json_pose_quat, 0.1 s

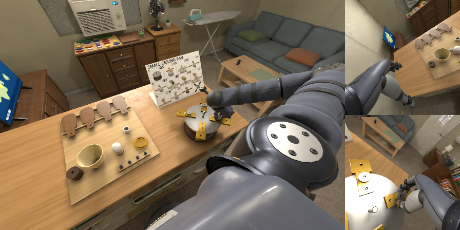R 296 -541 141, 1 0 -100, -20 -98 -1, 18, tips 14 29 124, 24 62 126, 6 62 124, -10 40 62, -21 39 55. L 379 332 432, 0 0 -100, -100 0 0, 96, tips 15 12 123, 21 -106 124, 4 -106 125, -13 -107 122, -28 -104 102. Base. Head -40 50. Camera 108 -49 714, 49 -41 -77, -64 -77 0
{"right": {"position": [0.296, -0.541, 0.141], "rotation": [0.003, -0.995, 0.100, -0.005], "gripper": 0.018, "thumb": [0.014, 0.029, 0.124], "index": [0.024, 0.062, 0.126], "middle": [0.006, 0.062, 0.124], "ring": [-0.010, 0.040, 0.062], "little": [-0.021, 0.039, 0.055]}, "left": {"position": [0.379, 0.332, 0.432], "rotation": [0.000, -0.707, 0.707, 0.000], "gripper": 0.096, "thumb": [0.015, 0.012, 0.123], "index": [0.021, -0.106, 0.124], "middle": [0.004, -0.106, 0.125], "ring": [-0.013, -0.107, 0.122], "little": [-0.028, -0.104, 0.102]}, "base": [0.000, 0.000, 0.000], "head": [-0.695, 0.881]}

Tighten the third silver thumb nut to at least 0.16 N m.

{"right": {"position": [0.296, -0.542, 0.140], "rotation": [0.000, -0.942, 0.336, -0.002], "gripper": 0.003, "thumb": [0.017, 0.048, 0.118], "index": [0.022, 0.051, 0.122], "middle": [0.006, 0.054, 0.122], "ring": [-0.010, 0.040, 0.059], "little": [-0.020, 0.039, 0.054]}, "left": {"position": [0.380, 0.331, 0.432]}, "base": [0.000, 0.000, -0.001], "head": [-0.694, 0.880]}
